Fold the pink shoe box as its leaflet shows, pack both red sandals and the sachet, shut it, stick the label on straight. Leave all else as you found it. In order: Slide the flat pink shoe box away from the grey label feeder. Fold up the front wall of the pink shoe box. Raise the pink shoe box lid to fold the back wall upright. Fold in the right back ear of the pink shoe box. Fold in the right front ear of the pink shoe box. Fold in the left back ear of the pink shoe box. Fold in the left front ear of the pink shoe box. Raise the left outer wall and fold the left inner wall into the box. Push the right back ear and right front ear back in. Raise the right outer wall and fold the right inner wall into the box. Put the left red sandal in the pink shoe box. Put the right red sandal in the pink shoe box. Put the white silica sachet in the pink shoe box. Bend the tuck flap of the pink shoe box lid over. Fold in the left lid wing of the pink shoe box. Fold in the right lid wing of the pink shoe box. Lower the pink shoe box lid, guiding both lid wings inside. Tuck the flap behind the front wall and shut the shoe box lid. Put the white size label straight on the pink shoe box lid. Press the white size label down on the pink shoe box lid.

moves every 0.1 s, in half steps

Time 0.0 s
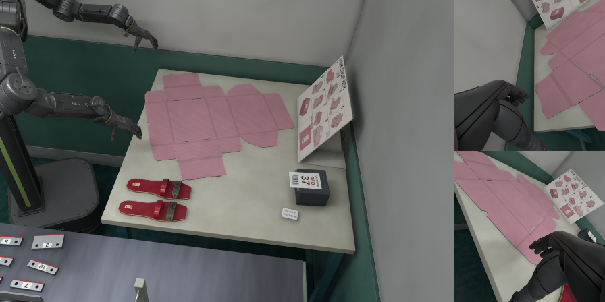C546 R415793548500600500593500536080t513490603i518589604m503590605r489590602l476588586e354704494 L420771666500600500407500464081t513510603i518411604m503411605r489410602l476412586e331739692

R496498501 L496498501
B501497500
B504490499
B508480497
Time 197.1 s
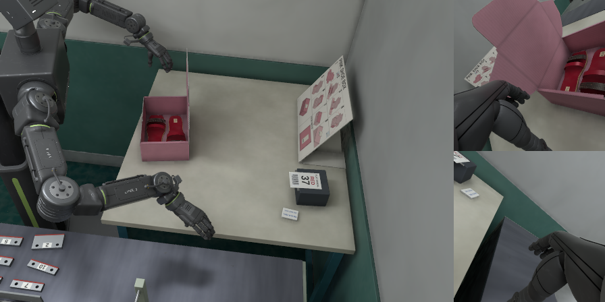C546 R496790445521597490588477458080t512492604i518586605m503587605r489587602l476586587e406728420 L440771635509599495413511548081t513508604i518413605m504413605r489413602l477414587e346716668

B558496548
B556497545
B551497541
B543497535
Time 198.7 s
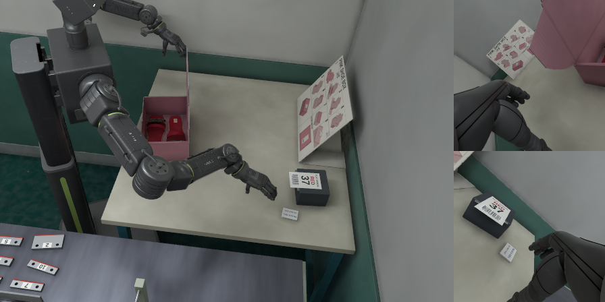C546 R543790481522597494594477475080t512492604i518586605m503587605r489587602l476586587e459728440 L452771657510599497405511531081t513508604i518413605m504413605r489413602l477414587e354716672

hold
R537516497501500504500i500501500r500501500
R577532494503500507500t500496499i500504499m500504500r500505499l500503498
R610544491504500509500
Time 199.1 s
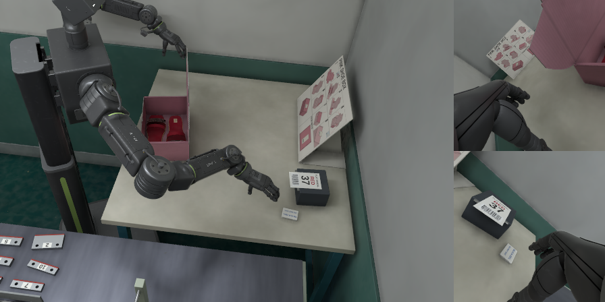C546 R547792481521598494595479475080t512491604i518587605m503588605r489588602l476587586e461730442 L452771657510599497405511531081t513508604i518413605m504413605r489413602l477414587e354716672

R623550492504500511500i500503499
R625552491504500511500
R621548491504500509500
R587534493
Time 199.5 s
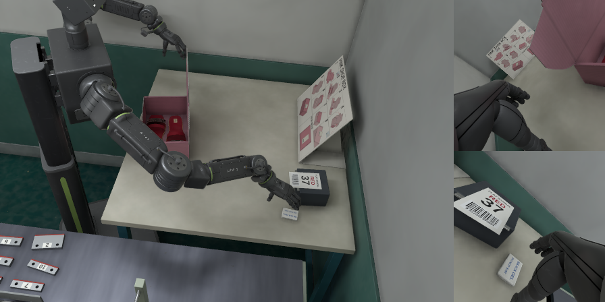C546 R566801480513599497596486475080t512488603i518590604m503591605r489591601l476587586e472738456 L453771657510599497405511531081t513508604i518413605m504413605r489413602l477414587e354716672

hold
hold
R504498499
hold
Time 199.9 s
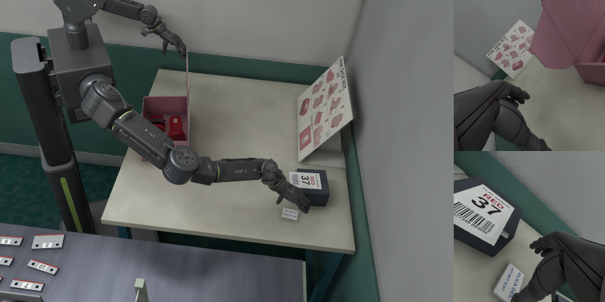C546 R572803479513599497596487475080t512488603i518590604m503591605r489591601l476587586e475740463 L452771657510599497405511531081t513508604i518413605m504413605r489413602l477414587e354715672

hold
R500520500500502506500t500503501i500497501m500497500r500497501l500499500
R500542500502502512500t500506502i500496501m500498500
R500562500504500518500t500502501i500498501m500498500r500498501
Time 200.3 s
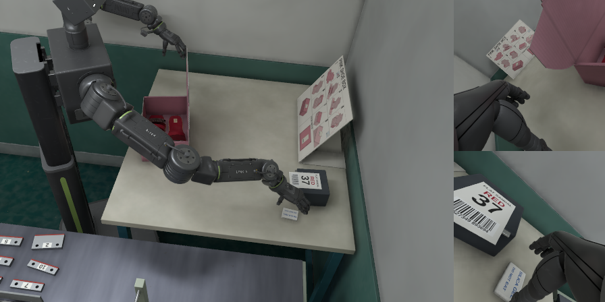C546 R573805479510599497596489474080t512491604i518587605m503589605r489589602l477585587e476741466 L452771657510599497405511531081t513508604i518413605m504413605r489413602l477414587e354716672

R499566503504500518500t500507502i500497501m500498501r500499500
R499548503503500514500t500499500i500501500m500499500r500499500
R498526501
Ri500501500
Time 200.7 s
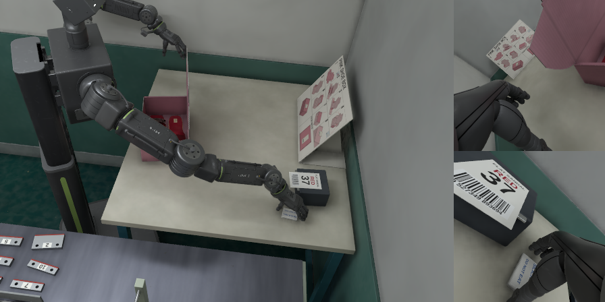C546 R573814480502600500597498474080t512493604i518588605m503587605r489588602l477584588e479744475 L453771657510599497405511531081t513508604i518413605m504413605r489413602l477414587e354716672

hold
hold
hold
Rt500505500i500497500m500497500r500498500l500497502
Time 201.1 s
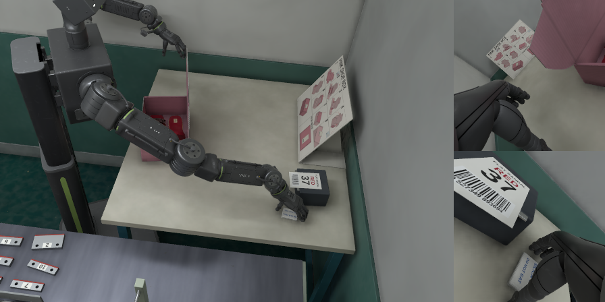C546 R573814480502600499597498474080t512491604i518587605m503587605r489588602l477584588e479744475 L452771657510599497405511531081t513508604i518413605m504413605r489413602l477414587e354716672

Rt500511500i500492500m500491500r500492500l500492504
Rt500514500i500488500m500487500r500489500l500489503
Rt500513500i500488500m500488500r500489500l500490502
Rt500513500i500488500m500488500r500489500l500490501
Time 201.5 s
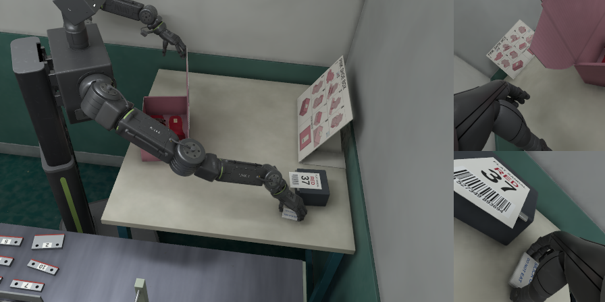C546 R573814480502600499597498474053t512507604i518573605m503574605r489575602l477571592e479744475 L452771657510599497405511531081t513508604i518413605m504413605r489413602l477414587e354716672

Rt500512500i500488500m500488500r500489500l500488500
Rt500511500i500488500m500488500r500488500l500490500
Rt500504500i500494500m500494500r500493500l500499500
Rt501506500i500498500m500500499r500495500l500501500
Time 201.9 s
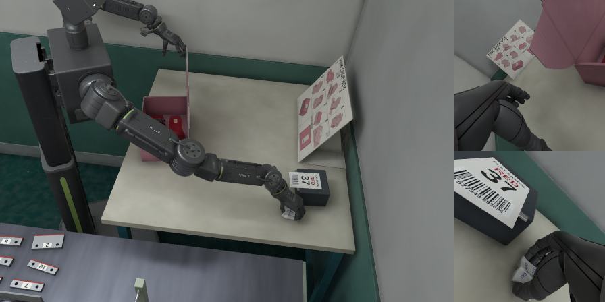C546 R573814480502600499597498474038t513513605i518563606m503564605r489564603l477562592e479744475 L452771657510599497405511531081t513508604i518413605m504413605r489413602l477414587e354716672

Rt501511498i500496499m500499499r500495500l500499500
R496492501t501514498i500494499m500497500
R496460500498500490500t500512498i500494499m500496500r500496499
R489422500496500482500t500509498i500494499m500496499r500495499l500497500e479464420
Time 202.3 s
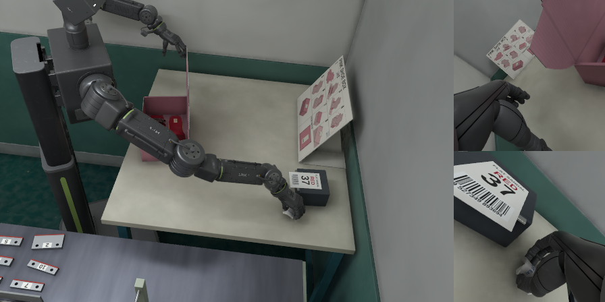C546 R573812480504600499597496474022t514525603i518559605m503561605r489560602l477560592e479744474 L453771657510599496405511531081t513508604i518413605m504413605r489413602l477414587e354716672

R472398500493500477500t500507498i500495499m500496499r500495500l500496500
R450394504495500476500t500505499
R422404508496500478500i500497500m500497501r500497500l500497500
R400412512497500480500t500503500i500497500m500498500r500497500
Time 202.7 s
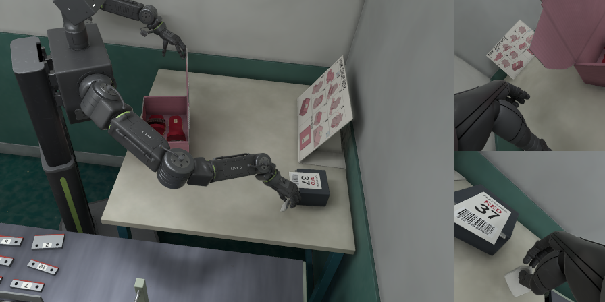C546 R566796480516599495595483474012t514530602i518554604m503557605r489555602l477556592e472736457 L452771657510599496405511531081t513508604i518413605m504413605r489413602l477414587e354715672

R387420513496500482500t499491503i500503501m500500501r500503500l500503500
R397434511496500484500i500504501
R430458507
hold
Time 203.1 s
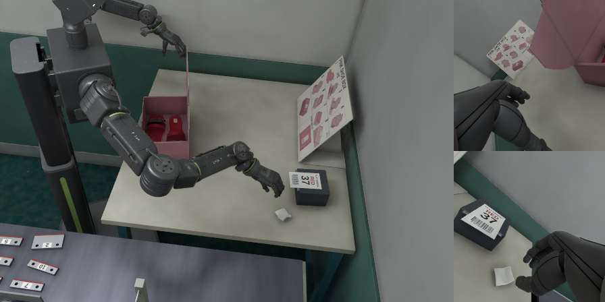C546 R552786482525597493593474475023t513522605i518557605m503557605r489558602l477559592e463730444 L452771657510599497405511531081t513508604i518413605m504413605r489413602l477414587e354715672

Rt500499500
hold
hold
hold
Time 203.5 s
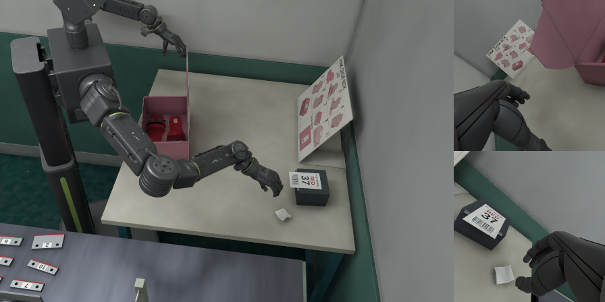C546 R551786482524597493593475475023t513521605i518557605m503557605r489558602l477559592e462729443 L453771657510599497405511531081t513508604i518413605m504413605r489413602l477414587e354716672

R507508495498486505500t500496500i500504500m500504500r500503500l500504500
R519520493497470508500t500491500i500509500m500509500r500509500l500509500
R528530489494458513500t500486500i500514500m500514500r500512500l500514500
R530534489495452515500t500483500i500516500m500516500r500516500l501513499
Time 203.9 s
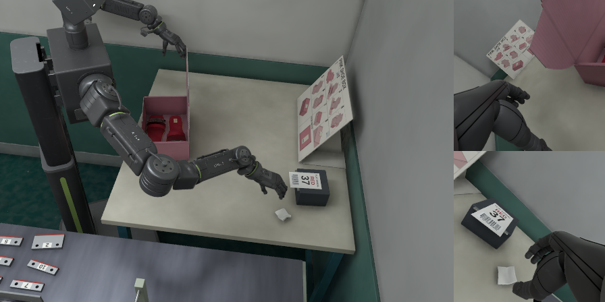C546 R554789481521598495597479489045t513510605i518569605m503569605r489569603l476572592e462729443 L452771657510599497405511531081t513508604i518413605m504413605r489413602l477414587e354715672

R531534486493452515500i500512500m500512500r500513500l501509498
R531534486493452515500l500506498
R532532488493452515500
R532534488495452515500
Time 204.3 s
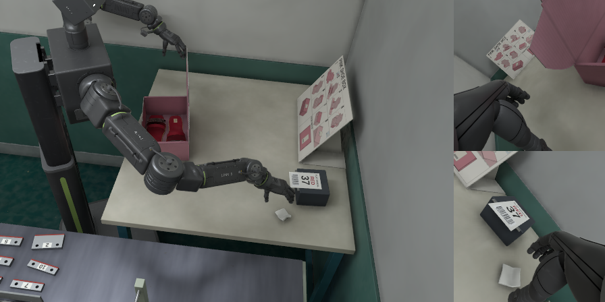C546 R559795479512599496598489516064t513501605i518578605m503578605r489579603l477580590e465730446 L452771657510599497405511531081t513508604i518413605m504413605r489413602l477414587e354715672

R532534488494452513500
R532534488494452513500
R530536489493456511500
R525540493495460510500
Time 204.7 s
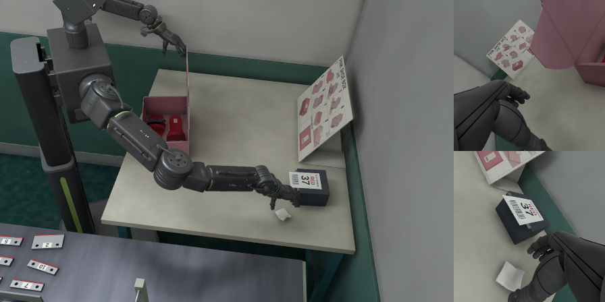C546 R564801477506600495592497540064t513500605i518578605m503578605r489579603l477580590e471733453 L452771657510599497405511531081t513508604i518413605m504413605r489413602l477414587e354715672

R515546494496470506500
R507552497499480503500
R504556499
R499558498
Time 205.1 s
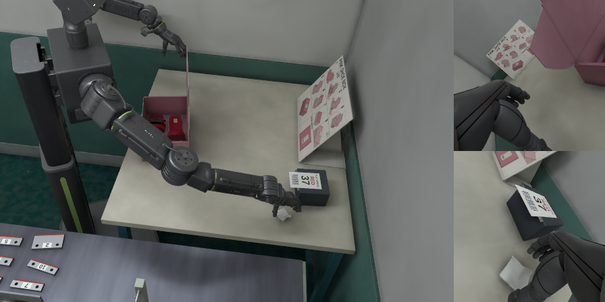C546 R566810477504600495587499550064t513500605i518578605m503578605r489579603l477580590e475739462 L452771657510599497405511531081t513508604i518413605m504413605r489413602l477414587e354715672

R498544501
R497526499499500498500
hold
hold
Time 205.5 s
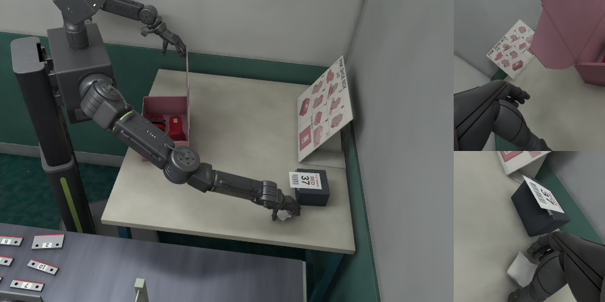C546 R566814477505600495587498550064t513500605i518578605m503578605r489579603l477580590e476743466 L452771657510599497405511531081t513508604i518413605m504413605r489413602l477414587e354715672

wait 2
Rt500505500i500494500m500495500r500496500l500495502
Rt500510500i500489500m500489500r500490500l500490502
Rt500511500i500488500m500488500r500489500l500488501
Rt500510500i500493500m500490500r500489500l500490500
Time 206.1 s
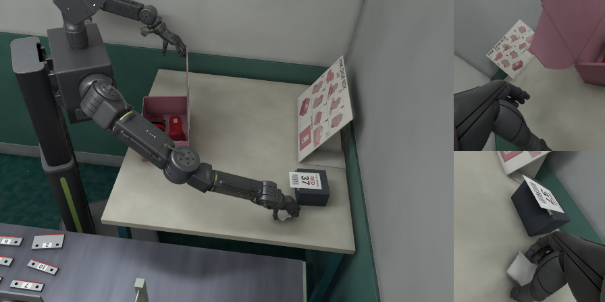C546 R566814477505600495587498550046t513509605i518568605m503568605r489570603l477570592e476743467 L452771657510599497405511531081t513508604i518413605m504413605r489413602l477414587e354715672

Rt500503500i500495500r500495500l500496500
Rt500503500r500496500l500498500
Rt500503500
Rt500500499r500497499l500498500
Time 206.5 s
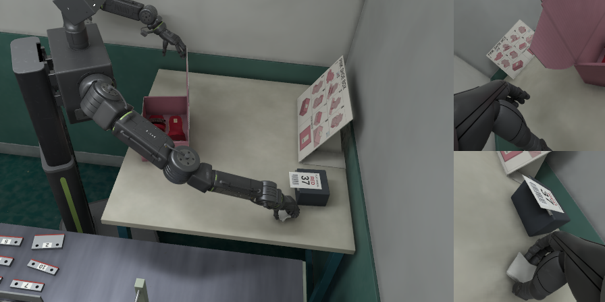C546 R566814477505600495587498550038t513513605i518564605m503563605r489564603l477565592e476743466 L452771657510599497405511531081t513508604i518413605m504413605r489413602l477414587e354715672

Rt500505499i500497499m500497499r500493499l500494500
Rt500510498i500494499m500496499l500494500
Rt501513498i500493499m500495499
Rr500497500l500498500
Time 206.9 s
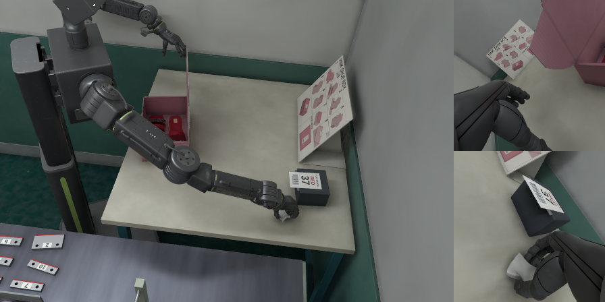C546 R566814477505600495587498550030t513517604i518560605m503561605r489558602l477559592e476743466 L452771657510599497405511531081t513508604i518413605m504413605r489413602l477414587e354715672

Ri500495500m500496500r500497500l500498500
Rt500505500r500497500l500497500
Rt500502500r500497500
Rr500497500l500497500
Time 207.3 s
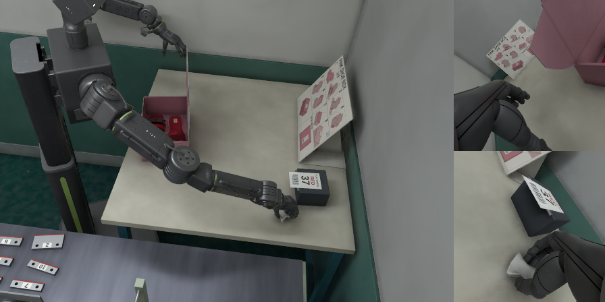C546 R566814477505600495587498550026t513519604i518558605m503558605r489555602l476556592e476743466 L452771657510599497405511531081t513508604i518413605m504413605r489413602l477414587e354715672

Rt500502500m500498500r500497500
Rt500502500i500498500
hold
R496496501t500502500l500499500
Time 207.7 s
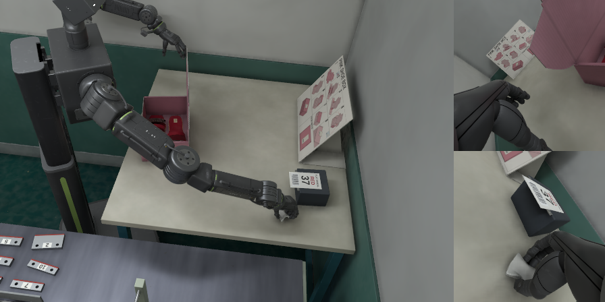C546 R566814477505600495587498550028t513517604i518558606m503557605r489553602l476554592e476743467 L452771657510599497405511531081t513508604i518413605m504413605r489413602l477414587e354715672

R496482501r500498500
R496466500
R497454499499500503500
R497452499
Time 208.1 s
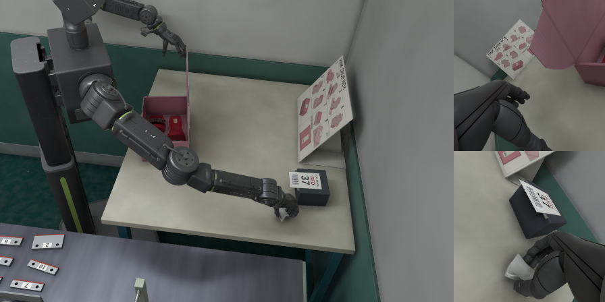C546 R566810477505600494587499550028t513516605i518558606m503557605r489552602l476553592e475741463 L452771657510599497405511531081t513508604i518413605m504413605r489413602l477414587e354715672

R497464499
hold
Rt499500500i500504500m500505500r501506500l500508500
Rt499497500i500506500m500506500r501511500l500509500
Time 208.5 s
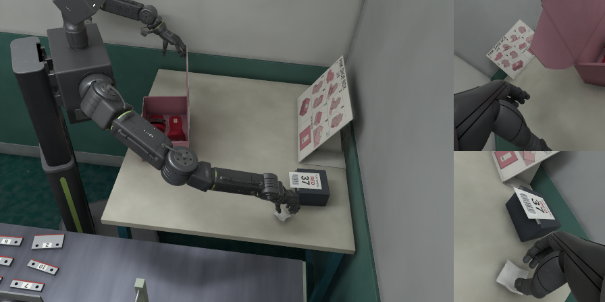C546 R566806477504600494587500550026t513519604i518557605m503557605r489553602l476555592e475738461 L452771657510599497405511531081t513508604i518413605m504413605r489413602l477414587e354715672

Rr500510500l501509500
Rt500498500
hold
R497500499t500497500i500503500m500504500r500504500l500504500
